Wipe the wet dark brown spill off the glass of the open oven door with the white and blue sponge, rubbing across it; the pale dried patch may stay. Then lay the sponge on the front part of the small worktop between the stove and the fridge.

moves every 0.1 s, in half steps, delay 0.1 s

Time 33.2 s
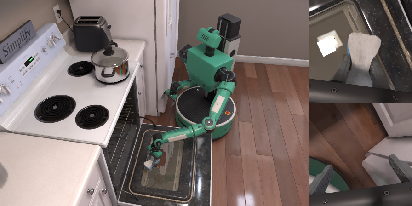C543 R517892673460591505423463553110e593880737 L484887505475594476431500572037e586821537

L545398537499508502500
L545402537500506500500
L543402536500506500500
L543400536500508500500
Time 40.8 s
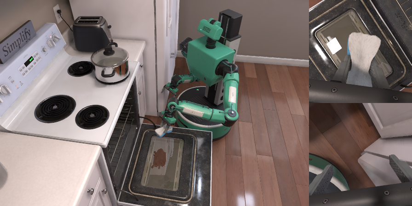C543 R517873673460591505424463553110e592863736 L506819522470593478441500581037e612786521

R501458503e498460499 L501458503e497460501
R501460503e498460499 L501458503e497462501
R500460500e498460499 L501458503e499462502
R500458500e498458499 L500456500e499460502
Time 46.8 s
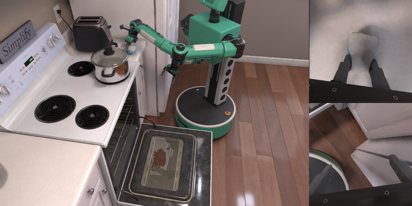C543 R517824674460591505423463553110e593812737 L440740660461591514534500594037e535713600

L497516501
hold
hold
L503500499
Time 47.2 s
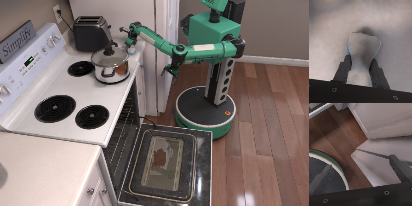C543 R517824674460591505423463553110e593811737 L439743660461591514534500594037e535714601

hold
L503498499
L504498498
L507500497
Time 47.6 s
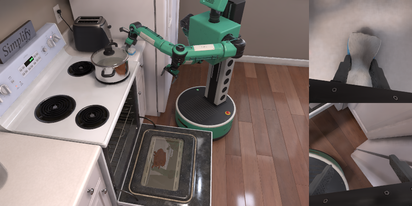C543 R517824674460591505423463553110e593811737 L439743660461591514534500594037e535714600

hold
L503498499
hold
L503498499500500500540
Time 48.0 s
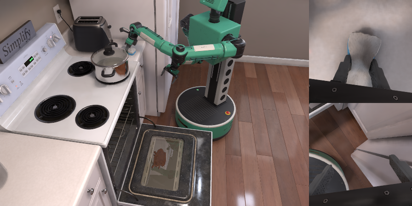C543 R517824674460591505423463553110e593811737 L440743660460591514534500594037e535715600

L503498499500500500540
L503498499500500500536
hold
hold
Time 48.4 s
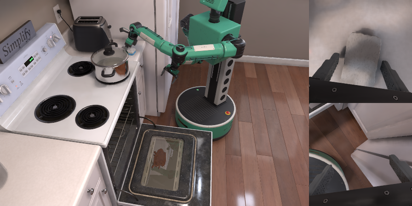C543 R517824674460591505423463553110e593811737 L440743659461591514534500594083e535715600

L508484498
L516464494
L528440487
L540424483500498500513
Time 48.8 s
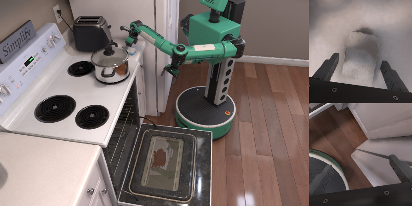C543 R517824674460591505423463553110e593811737 L441739659461591514534500594083e535713599

L552424472500494500500
L563432463499490497513
L569442454499486494500
L568450456497486493504
